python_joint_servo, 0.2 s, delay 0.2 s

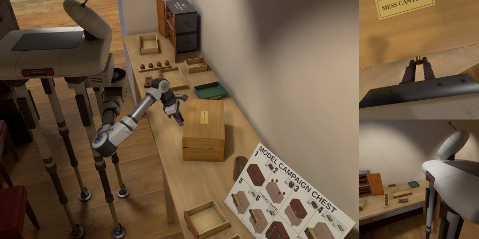R joints 97 81 -61 139 -92 101 45, 567 -176 118, 39 -7 -92, -13 -99 2, 20. Torso joints 535. Base. Camera 528 -1423 1115, 2 79 -62, 100 -5 -3
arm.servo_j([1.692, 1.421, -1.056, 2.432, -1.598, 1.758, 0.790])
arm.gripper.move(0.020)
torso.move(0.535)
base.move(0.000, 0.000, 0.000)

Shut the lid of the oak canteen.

arm.servo_j([1.694, 1.417, -1.062, 2.437, -1.603, 1.754, 0.791])
arm.gripper.move(0.000)
